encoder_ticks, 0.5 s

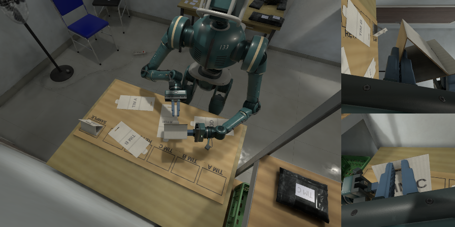R joints 30 28 -46 133 1 -67 42, 477 -40 296, 88 40 -26, 42 -91 -1, 12. L joints 17 20 -27 94 103 -39 3, 513 12 188, 42 -91 0, -21 -10 97, 1. Torso joints 454. Base. Camera 902 132 1050, -47 -22 -85, -42 91 0
2387,2365,1523,3567,2056,1286,2522,12,2246,2280,1741,3115,3224,1604,2079,1,454,0,0,2048

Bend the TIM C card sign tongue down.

2403,2336,1515,3495,2050,1327,2514,12,2246,2280,1740,3115,3224,1604,2080,0,454,0,0,2048
